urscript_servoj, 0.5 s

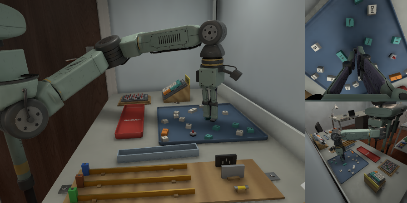R joints -50 114 88 82 67 95 6, 783 57 45, 0 0 -100, -63 -77 0, 3. Torso joints 504. Base. Camera 561 -579 288, 5 96 -29, 100 -7 -6
servoj([-0.8646, 1.9814, 1.5396, 1.4304, 1.1711, 1.6544, 0.0983])
rq_move(249)
set_torso([0.504])
set_base([0.000, 0.000, 0.0000])

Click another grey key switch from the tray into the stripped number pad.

servoj([-1.0449, 2.0016, 1.4461, 1.5259, 1.1494, 1.7020, -0.2223])
rq_move(255)
set_base([0.000, 0.000, 0.0001])
